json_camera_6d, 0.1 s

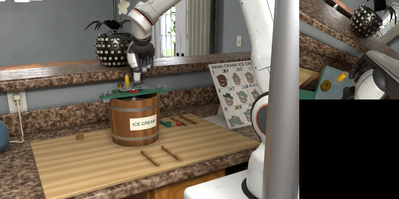R -56 -59 1166, 2 96 28, -14 -27 95, 15, tips 25 40 155, 24 91 157, 9 62 105, -14 57 94, -30 56 84. Base. Camera 430, -3 -97 -24
{"arm": {"position": [-0.056, -0.059, 1.166], "rotation": [-0.990, 0.060, -0.129, -0.140, -0.270, 0.953], "gripper": 0.015, "thumb": [0.025, 0.040, 0.155], "index": [0.024, 0.091, 0.157], "middle": [0.009, 0.062, 0.105], "ring": [-0.014, 0.057, 0.094], "little": [-0.030, 0.056, 0.084]}, "base": [0.000, 0.000, 0.000]}

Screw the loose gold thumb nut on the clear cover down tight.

{"arm": {"position": [-0.063, -0.061, 1.175], "rotation": [-0.990, 0.059, -0.130, -0.142, -0.270, 0.952], "gripper": 0.010, "thumb": [0.026, 0.046, 0.154], "index": [0.024, 0.091, 0.156], "middle": [0.009, 0.062, 0.105], "ring": [-0.014, 0.057, 0.094], "little": [-0.030, 0.055, 0.085]}, "base": [0.000, 0.000, 0.000]}
